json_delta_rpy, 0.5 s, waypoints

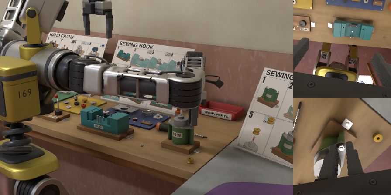R 387 -363 108, 0 0 -100, -56 -83 0, 15. L 347 52 367, 0 0 -100, 0 -100 0, 110. Base. Camera -675 -1096 608, 71 63 -31, 66 -75 0

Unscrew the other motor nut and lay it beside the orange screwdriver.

{"right": {"position": {"x": 0.0, "y": 1.4, "z": -0.7}, "rotation": {"roll": 0.1, "pitch": 0.0, "yaw": -67.8}}, "left": {"position": {"x": 0.0, "y": -0.1, "z": -0.1}}, "base": {"forward": -0.1, "left": 0.0, "turn_left": 0.0}}
